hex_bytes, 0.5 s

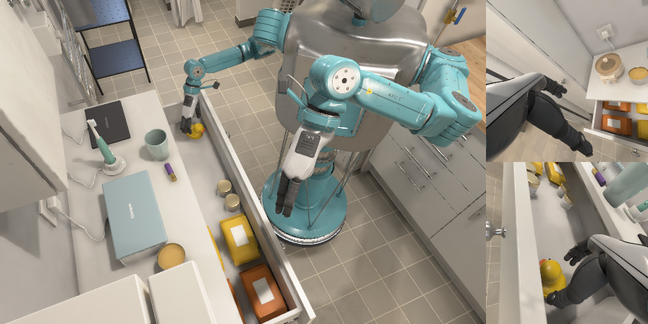R -199 1024 907, 3 100 8, -39 8 -92, 69, tips 15 4 124, 21 88 126, 4 88 126. L 97 567 341, 0 100 0, 39 0 92, 96, tips 15 12 123, 21 -106 124, 4 -106 125. Camera 1101, 0 82 57, 100 0 0

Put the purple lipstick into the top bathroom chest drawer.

7FD7A21CF80680680DA2D8028948017FF77680180076E801800800800800800800000800800800800800800800800800
